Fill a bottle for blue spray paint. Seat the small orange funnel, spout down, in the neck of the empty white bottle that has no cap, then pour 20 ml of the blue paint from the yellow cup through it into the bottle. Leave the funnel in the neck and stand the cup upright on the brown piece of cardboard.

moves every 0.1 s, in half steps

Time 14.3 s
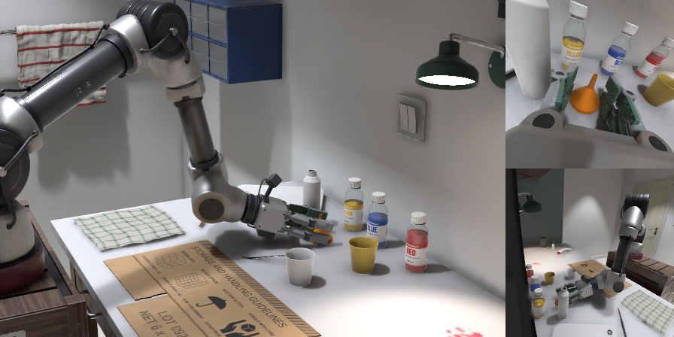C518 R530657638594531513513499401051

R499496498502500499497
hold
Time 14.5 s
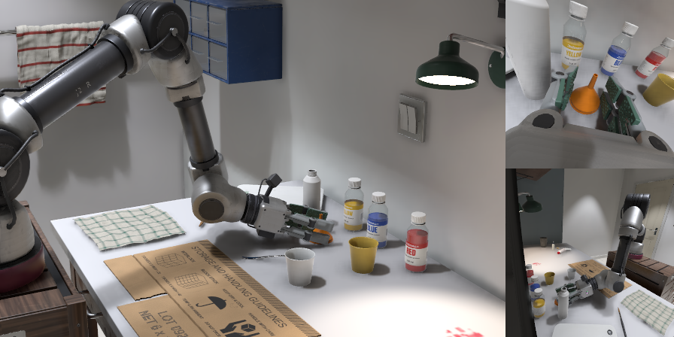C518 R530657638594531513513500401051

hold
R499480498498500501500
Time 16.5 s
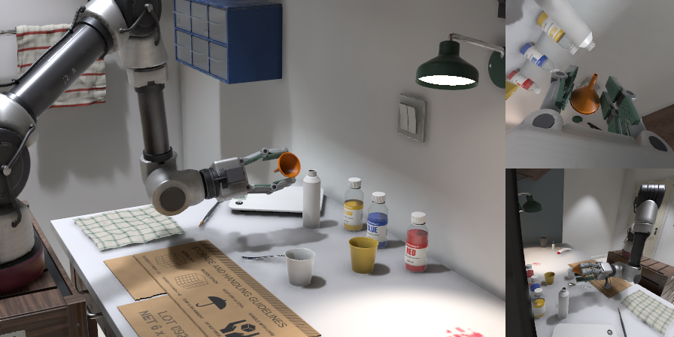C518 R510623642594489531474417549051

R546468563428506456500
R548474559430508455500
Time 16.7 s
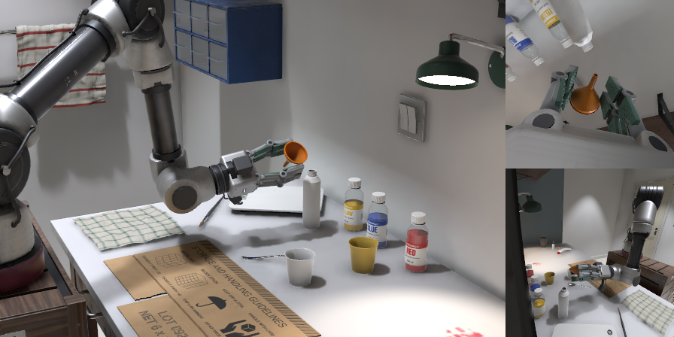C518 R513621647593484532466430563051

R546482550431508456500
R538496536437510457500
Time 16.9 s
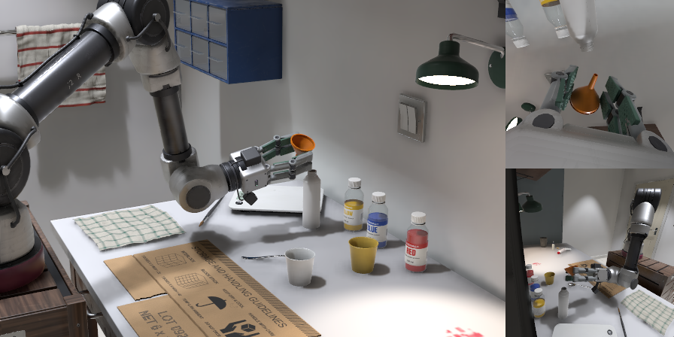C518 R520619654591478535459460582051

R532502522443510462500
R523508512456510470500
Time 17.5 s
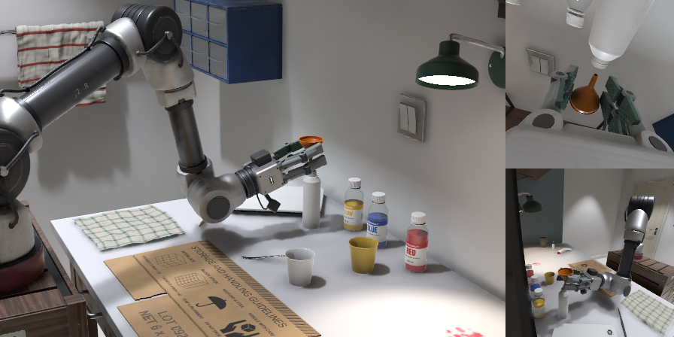C518 R525621657587469538460500592051

hold
hold
R503510497
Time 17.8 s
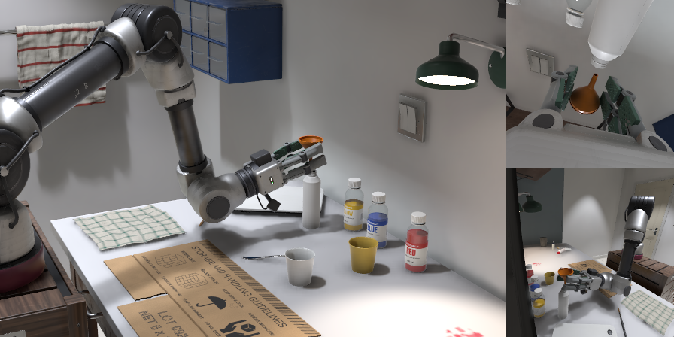C518 R525621658587470538460500592051

R506524498498500501500
R506534498
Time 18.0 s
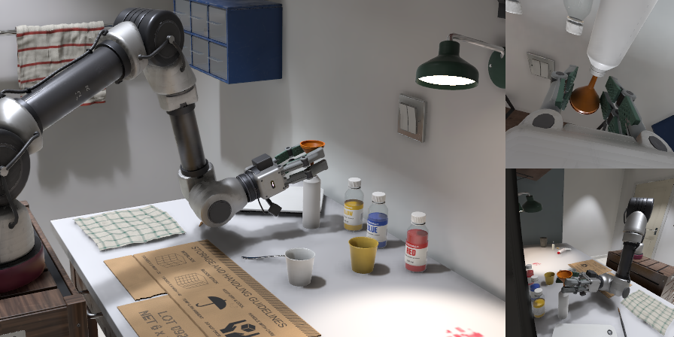C518 R526624657588470538460500592051

R502532499
R499526498
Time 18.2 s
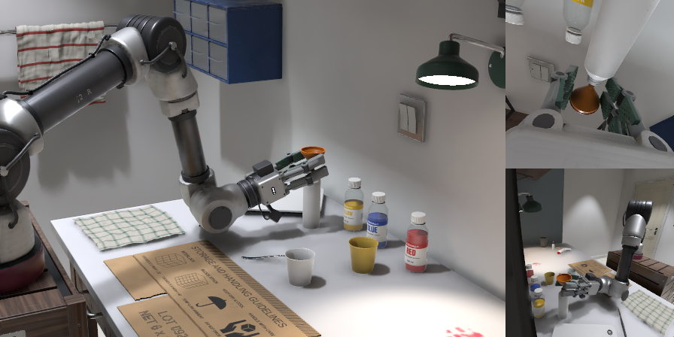C518 R526628657588470538460500592051

R497516500
R497512500
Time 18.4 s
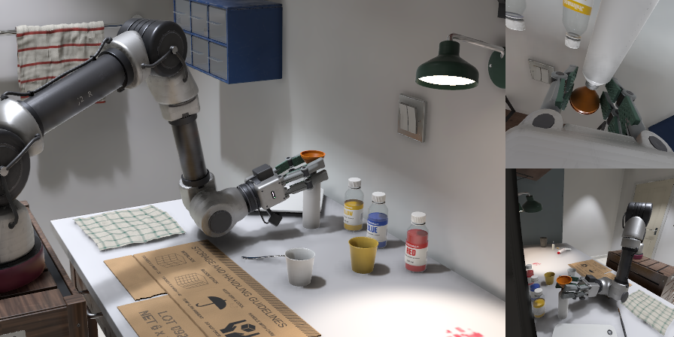C518 R526629658588470538460501592051

R499510498
hold
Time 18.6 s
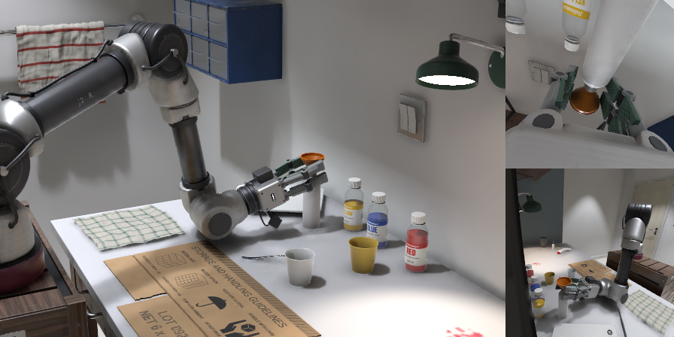C518 R526631657588470538460500592051

hold
hold
R499498498500500500531
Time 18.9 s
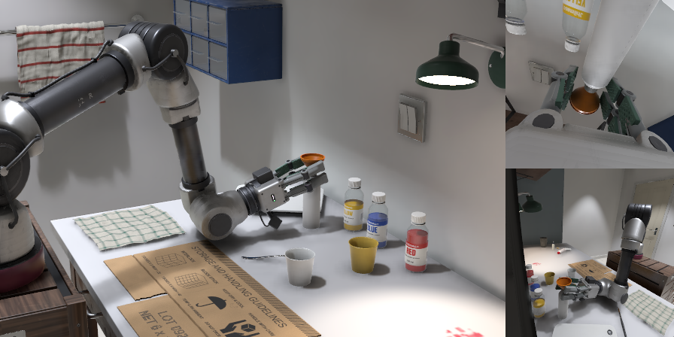C518 R526631657588470538460500592051

hold
hold
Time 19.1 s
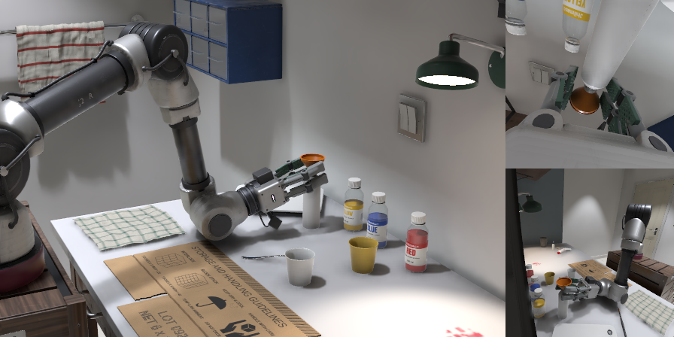C518 R526631657588470538460501592051

hold
hold
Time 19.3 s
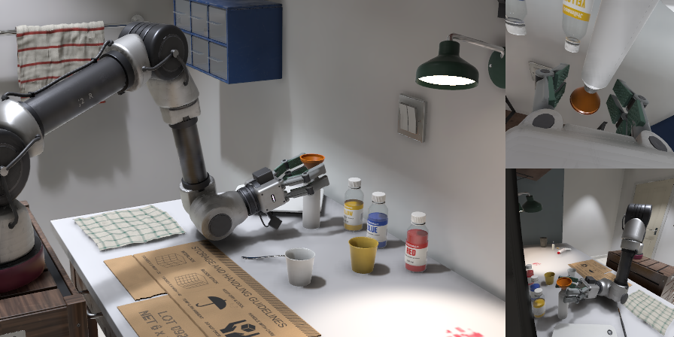C518 R526631657588470538460500592076

hold
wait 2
R482494492
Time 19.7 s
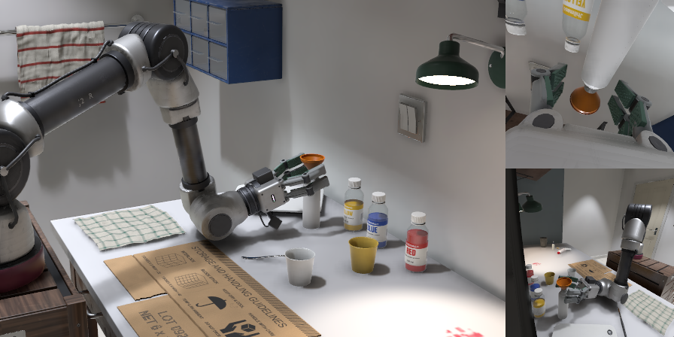C518 R526631657588470538460501592082

R463490482
R438482471501500507500
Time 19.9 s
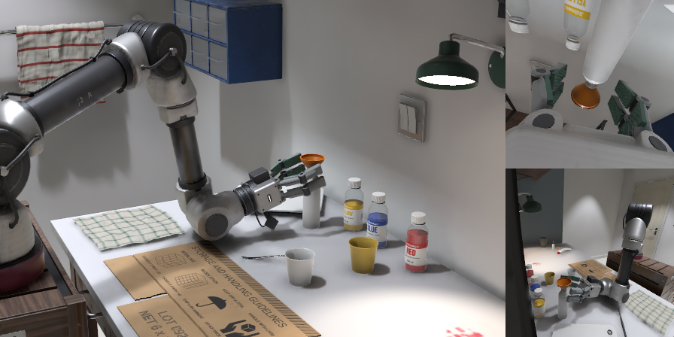C518 R523630656588471538460501592082

R428474459506500516500
R433476447529502528500
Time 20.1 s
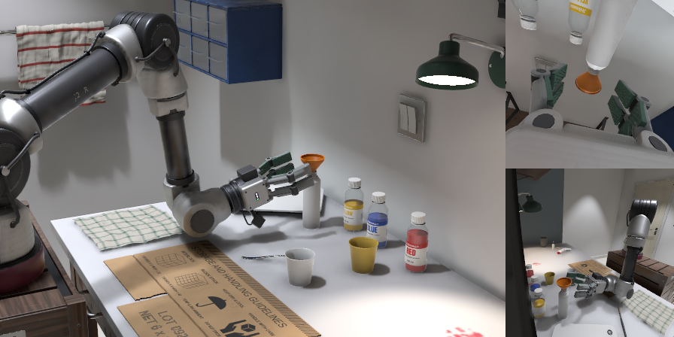C518 R516628652589475538460497592082

R454488437554506538500
R473500434570508542500
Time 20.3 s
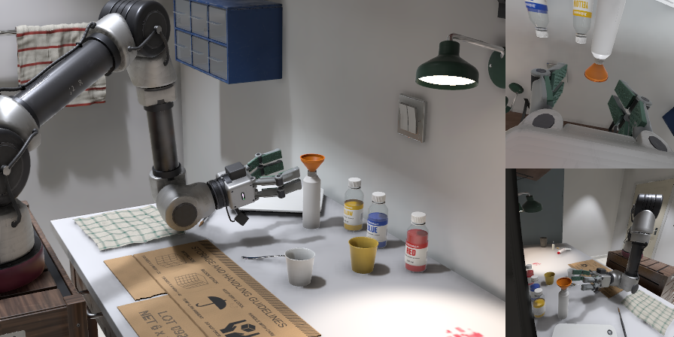C518 R511627646592480533463478590082

R482504436578510539500
R489508441580514535500
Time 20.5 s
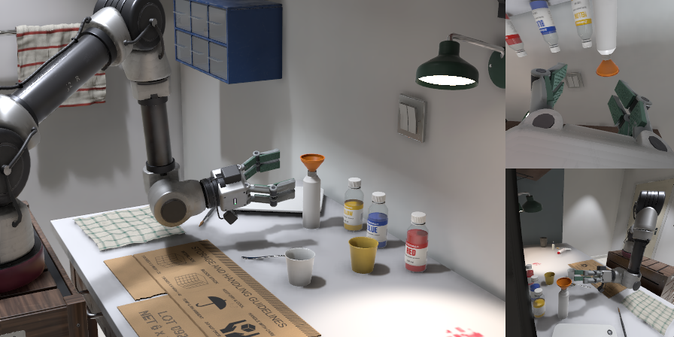C518 R509628640596485525471450582082

R494508447581516530500
R501508452582518528500
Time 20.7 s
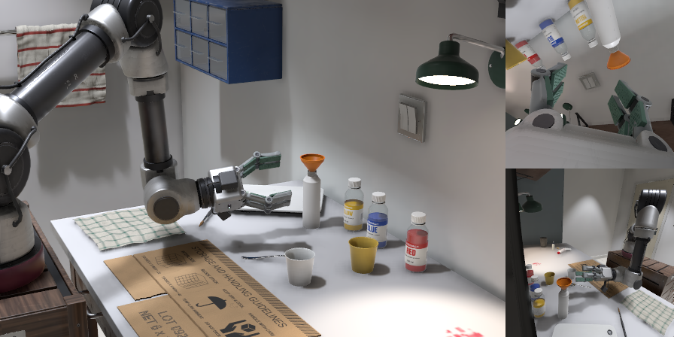C518 R508629635598489517481427566082

R508508457583520523500
R512506461582520519500
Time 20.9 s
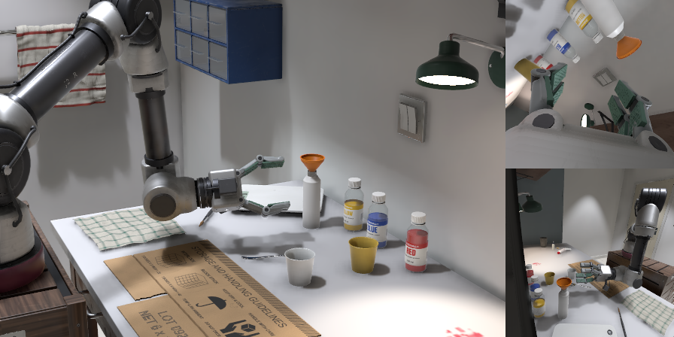C518 R508630631600494508491410543082

R513506463582522516500
R513508463581524512500
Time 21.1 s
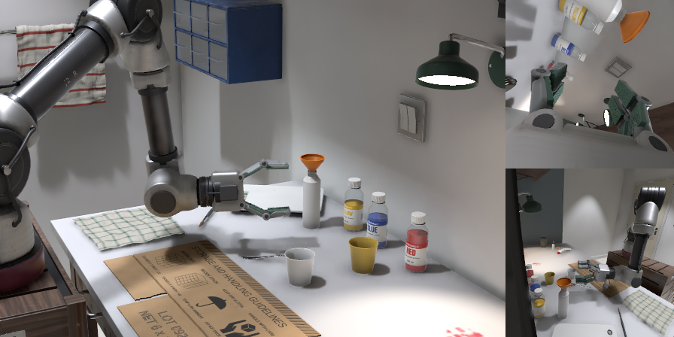C518 R510631627600498499498401517082

R513508466582526509500
R515508469580526505500
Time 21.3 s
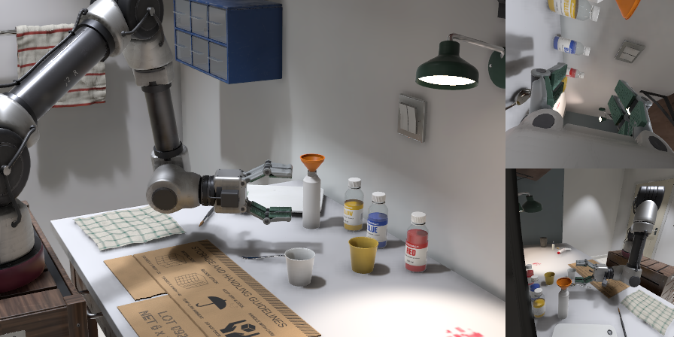C518 R511632624600502491501401488082

R521506469581528502500
R529506472581530499500
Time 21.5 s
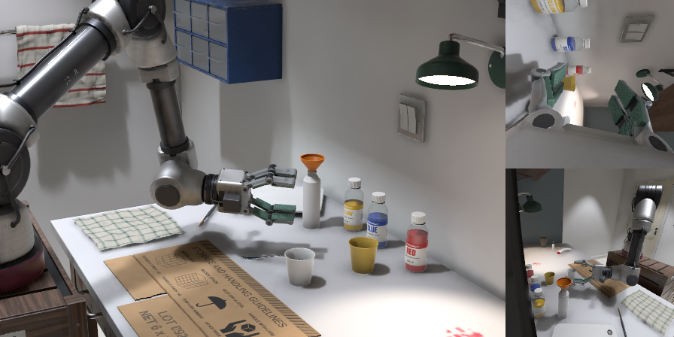C518 R512633621599505484500405468082

R534506479581530496500
R538506480580532492500
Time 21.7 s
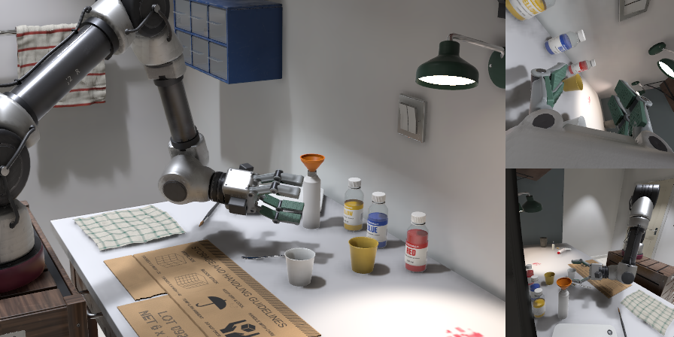C518 R517634618596511474492422437082

R537508482577534489500
R536514480576536487500
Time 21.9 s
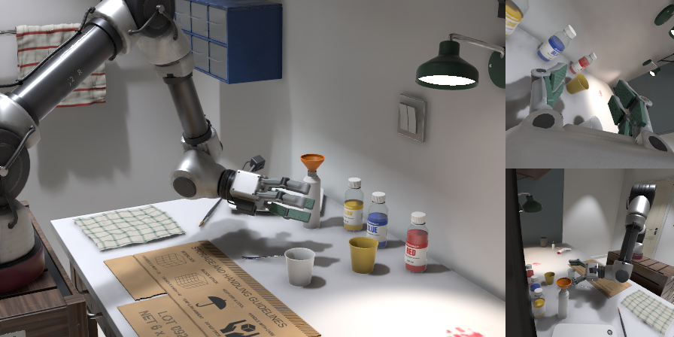C518 R520635616593515467481443420082

R531520484574536484500
R527526485565534484500
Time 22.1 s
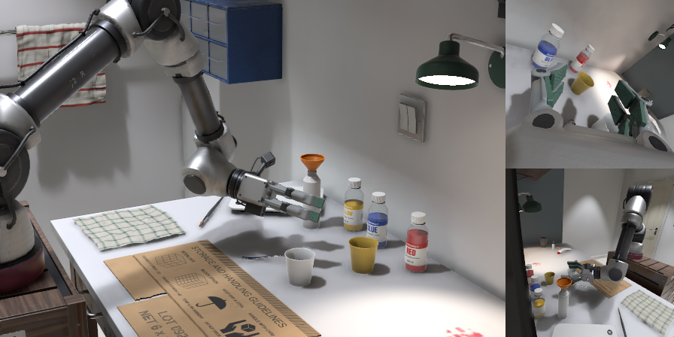C518 R524638615589519459467466412082

R518530487556528486500
R512528490542522488500
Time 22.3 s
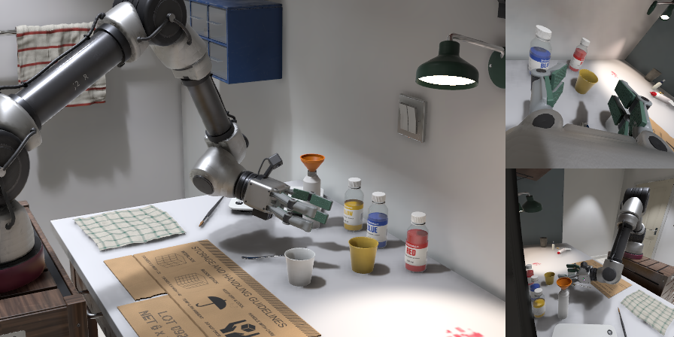C518 R526640614586522455458482411082

R508518493529516491500
R503508497515508495500
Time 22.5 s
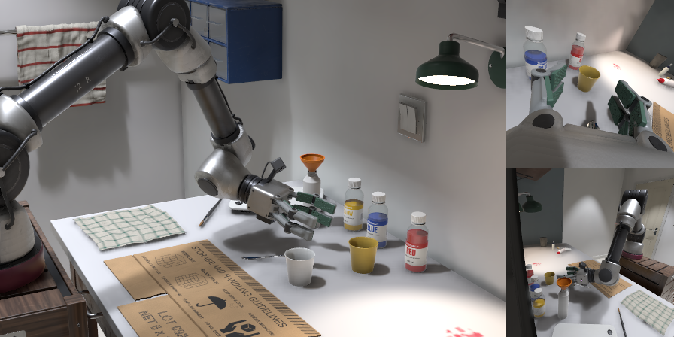C518 R527643613584525452451496413082

hold
hold
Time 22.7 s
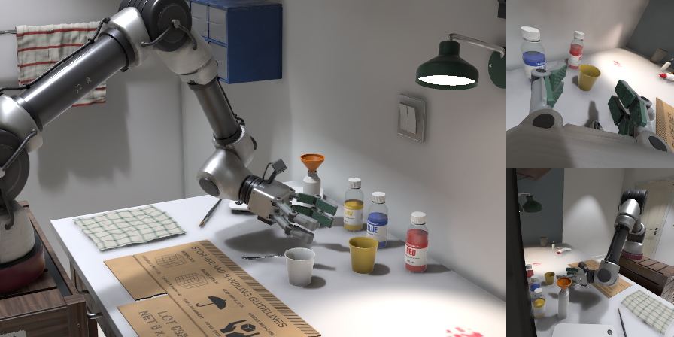C518 R527644613583526451449500414082

hold
hold
R512506490
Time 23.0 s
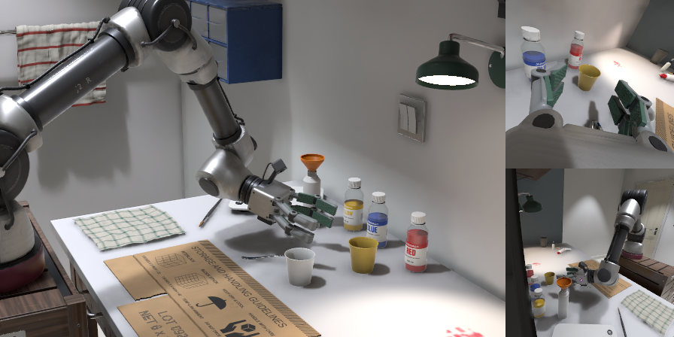C518 R527644613583526451450500414082

R528518481
R548534470
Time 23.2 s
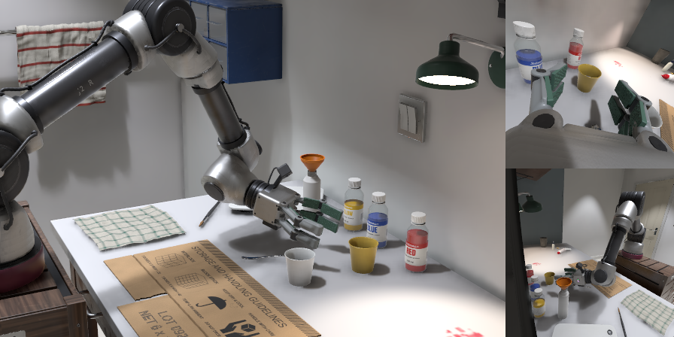C518 R530646611583526451449500414082

R556540468
R559538465
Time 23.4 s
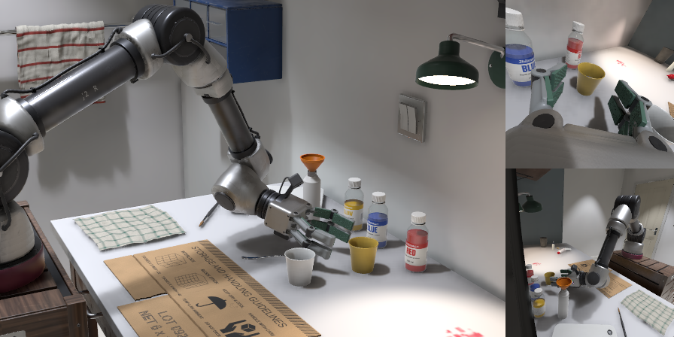C518 R535650608583526451449500414082

R552526469
R539512477
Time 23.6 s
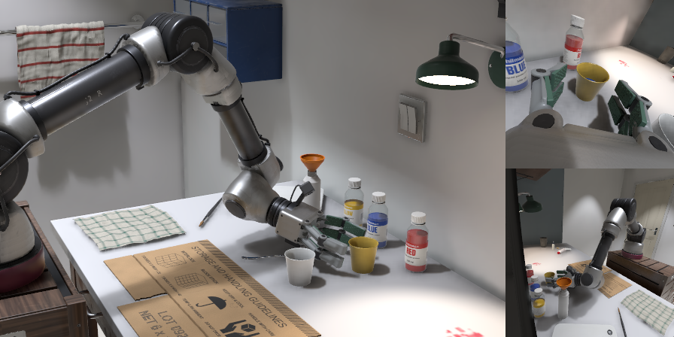C518 R542654604583526451449500414082

R525506484
R513500494
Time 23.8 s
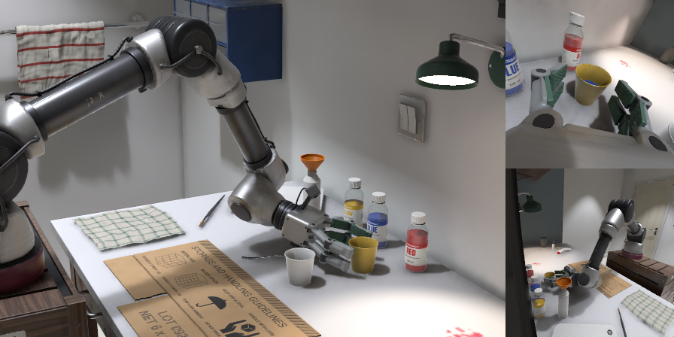C518 R544655603583526451450500414082

hold
R499496498
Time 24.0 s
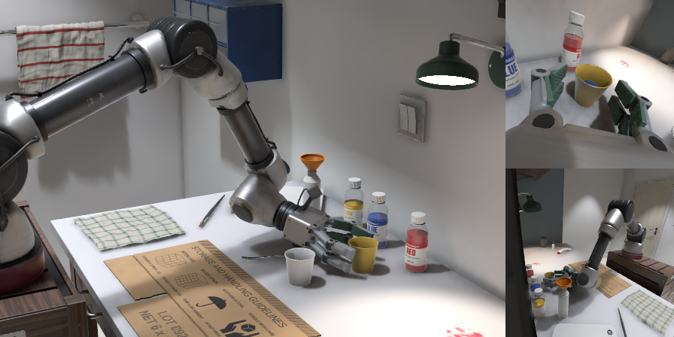C518 R545655603583526451450500414082

hold
hold
hold
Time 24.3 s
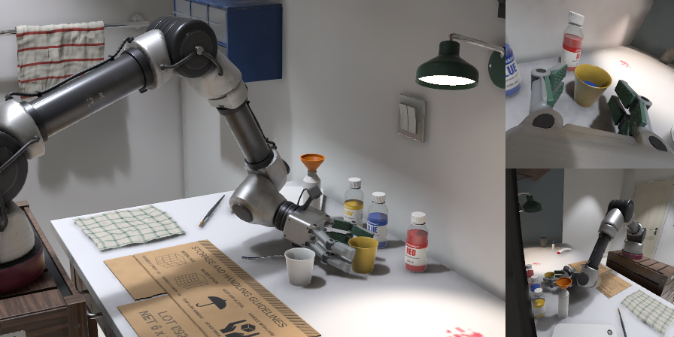C518 R545655602583526451450500414082

R499496498500500500472
hold
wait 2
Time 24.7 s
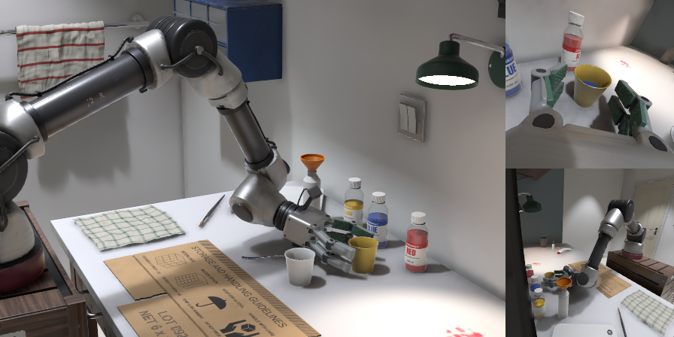C518 R545655602583526451450500414081

hold
hold
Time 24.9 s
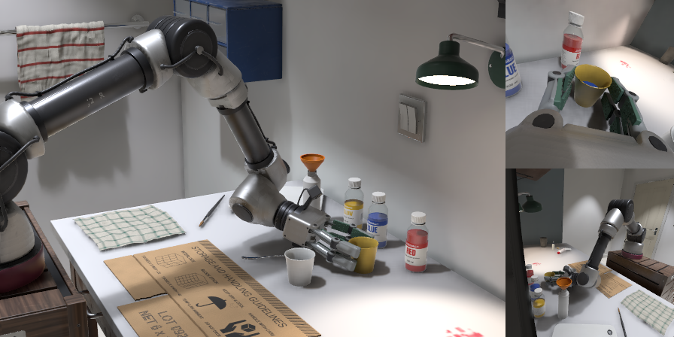C518 R545654602583526451450500414057

hold
hold
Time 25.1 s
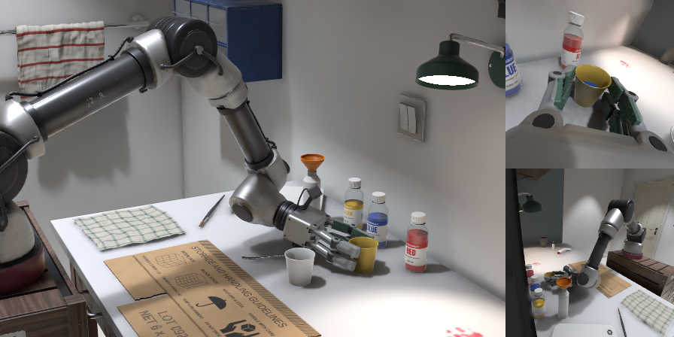C518 R545654602583526451450500414056

hold
R499480498
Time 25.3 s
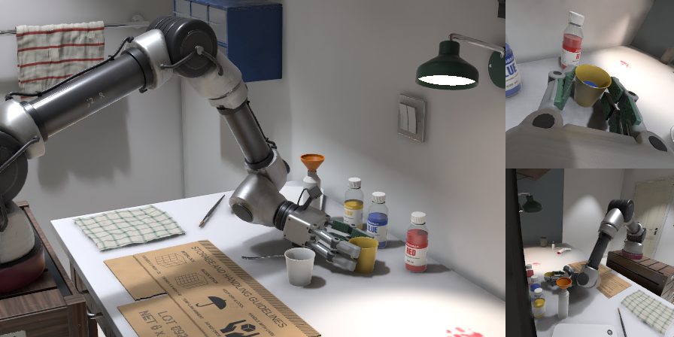C518 R545654602583526451450500414056

R497462500
R487436506
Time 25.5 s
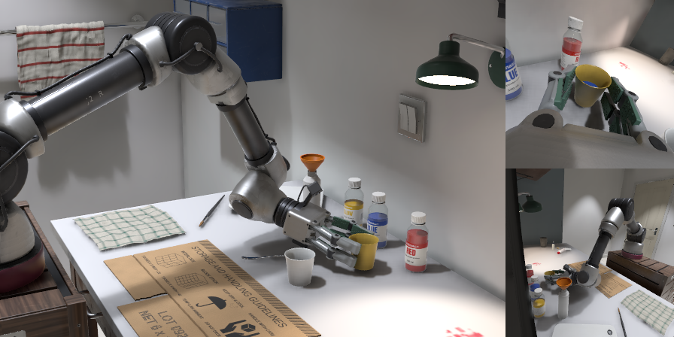C518 R545653602583526451450500414056

R475426516500496500500
R458418531498486501500
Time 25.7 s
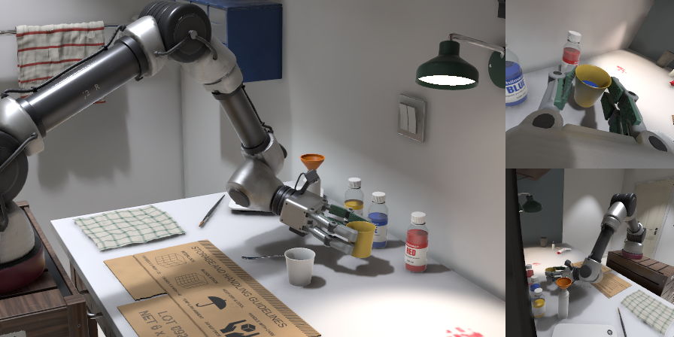C518 R543644604584526452450500413056

R444422545500476503500
R433428557500470503500
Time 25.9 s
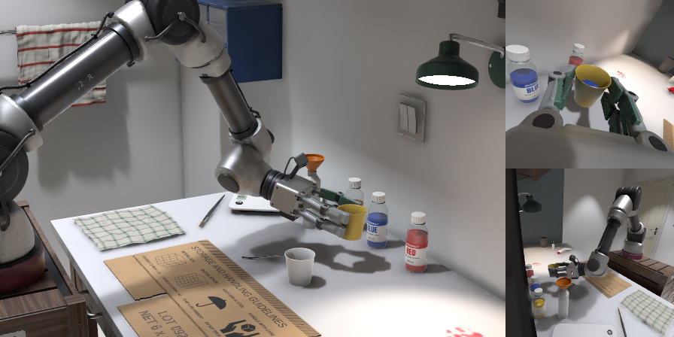C518 R537637608587527459457499409056

R431436564500466503500
R431440567498466504500
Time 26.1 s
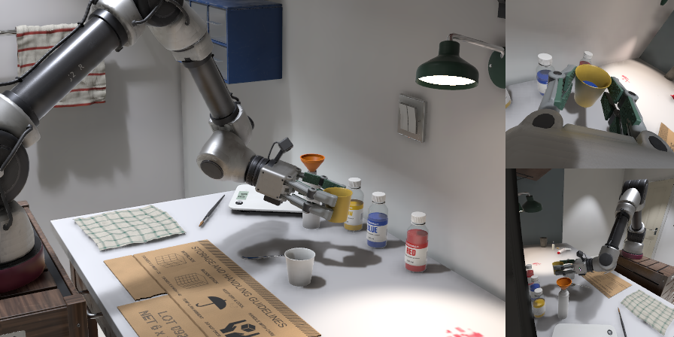C518 R532632613590527466465499406055

R431440567498468504500
R436442563497468503500
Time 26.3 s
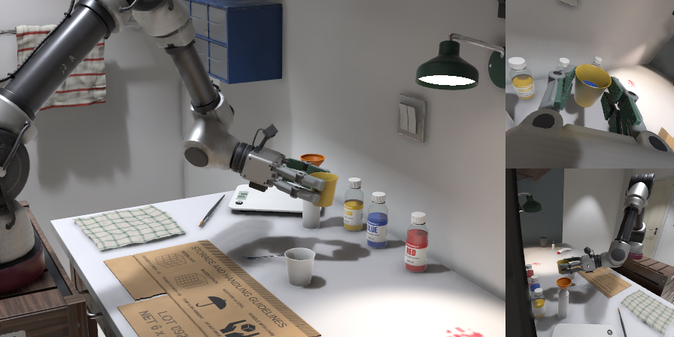C518 R524625622594529480479498402055

R440446556497466503500
R451454547498464504500
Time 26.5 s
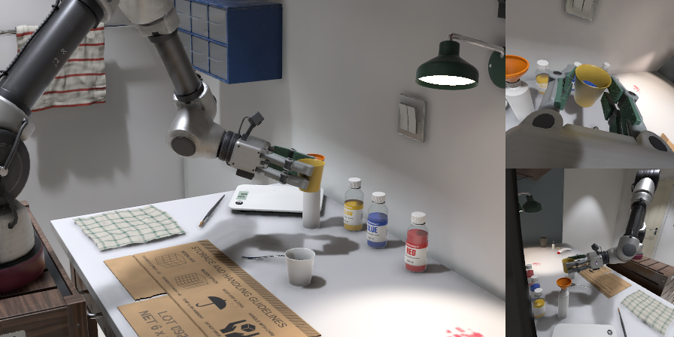C518 R518620628595530490491496400055

R460460542497464505500
R474468538494466508500
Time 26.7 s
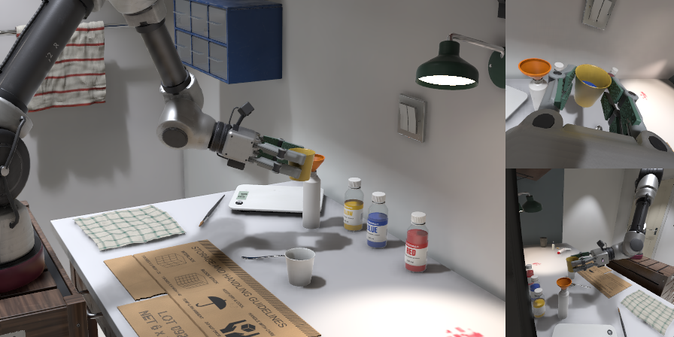C518 R514616632595532502504496400055

R486474536488468510500
R500482531483472514500
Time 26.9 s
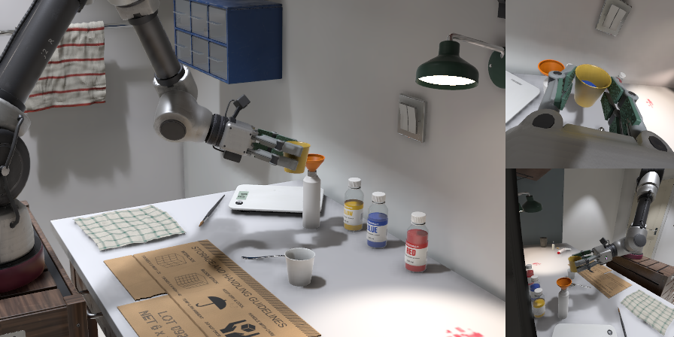C518 R512614635594534509512493401055

R508486530480474517500
R513488528479478518500
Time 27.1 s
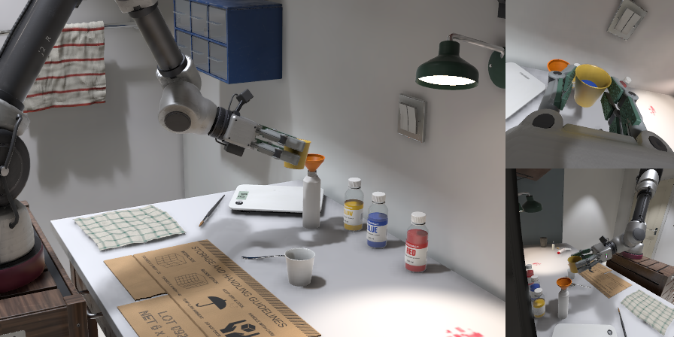C518 R513612639590541517524487404055

R514492525477478520500
R517494523476480518500
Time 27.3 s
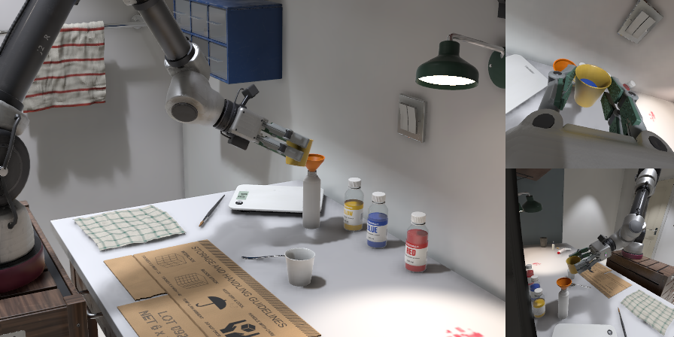C518 R515612642585549519532481407055

R515494521475478516500
R516494518475480516500
